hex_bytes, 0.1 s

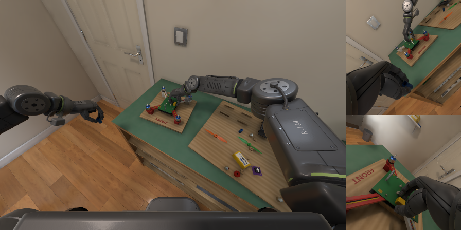R 11 488 503, -6 100 3, -88 -7 46, 22, tips 13 21 105, 20 56 105, 6 56 105, -9 34 52, -18 33 47. L -319 387 301, 0 100 0, -57 0 -82, 4, tips 13 -30 104, 20 -50 105, 5 -43 105, -8 -36 47, -18 -35 43. Base. Head 0 50. Camera 559, 0 77 64, 100 0 0

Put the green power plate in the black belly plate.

80580376B800800800B698008008008008008008008008008017FE80D80080080084176680E800800800FFF800800800800800800800800800800800800800800800800800800800800
